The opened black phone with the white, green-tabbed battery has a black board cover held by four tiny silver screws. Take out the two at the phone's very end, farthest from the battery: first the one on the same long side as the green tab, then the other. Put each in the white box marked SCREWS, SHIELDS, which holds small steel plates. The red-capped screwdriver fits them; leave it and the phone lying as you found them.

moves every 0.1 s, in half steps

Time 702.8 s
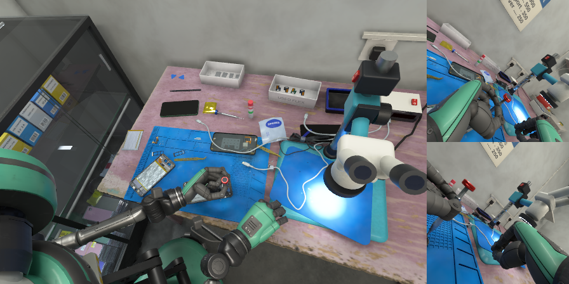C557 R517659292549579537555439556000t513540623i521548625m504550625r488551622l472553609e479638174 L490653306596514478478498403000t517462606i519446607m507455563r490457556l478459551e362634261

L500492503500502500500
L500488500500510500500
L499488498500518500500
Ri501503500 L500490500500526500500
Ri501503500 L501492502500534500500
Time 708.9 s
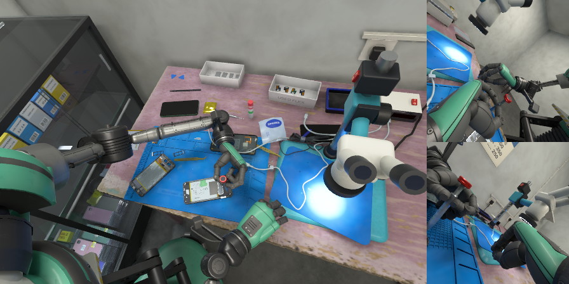C557 R517660292549579537555439556000t513540623i522548625m504550625r488551622l472553609e479638174 L485652305455514412411498545000t518462606i519446607m507455563r490457556l478459551e412622330

Ri500503500 L505502494
L507504493
L505504494
hold
hold
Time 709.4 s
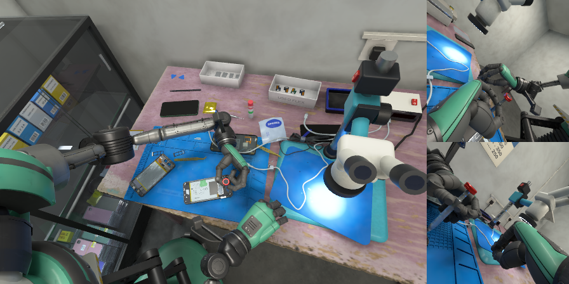C557 R517659292549579537555439556000t513540623i521548625m504550625r488551622l472553609e479638174 L486653303455514412411498545000t520462606i519446607m507455563r490457556l478459551e413622329

hold
L500498500
L500494500
L500492500
L500492500
L499492498
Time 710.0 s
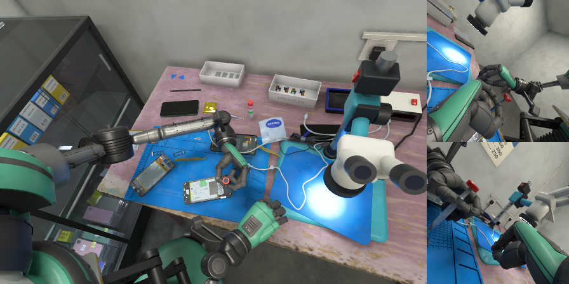C557 R517659292549579537555439556000t513540623i521548625m504550625r488551622l472553609e479638174 L486651303455514412411498545000t519462606i519446607m507455563r490457556l478459551e413622329

hold
hold
L501500502
hold
L500500500
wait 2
